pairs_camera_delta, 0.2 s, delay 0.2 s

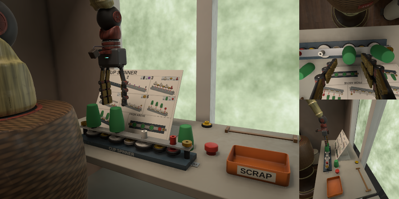R -123 1 775, 4 98 21, -85 -8 53, 68. Camera 338, -4 -98 -21

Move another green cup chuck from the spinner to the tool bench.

position x=+1 y=+55 z=+10 rotation rx=+0.0 ry=+0.0 rz=+0.1
